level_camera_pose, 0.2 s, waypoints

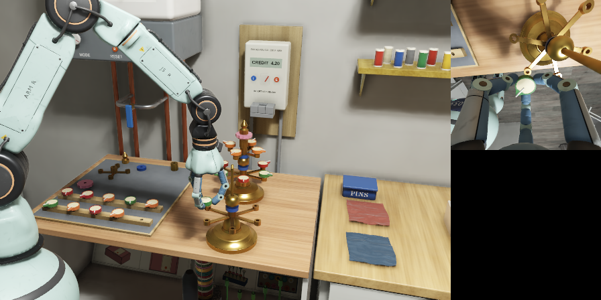R -50 535 973, 0 100 0, 63 0 -78, 30, tips 0 -23 146, 19 11 146, -20 11 146. Base. Camera 676, 0 38 93, 100 0 0
R488634493500600500563500422030t500500500i500500500m500500500 B500500500

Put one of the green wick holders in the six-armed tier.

R488633493500600500563500422015t500512495i485492493m515491492 B501500500
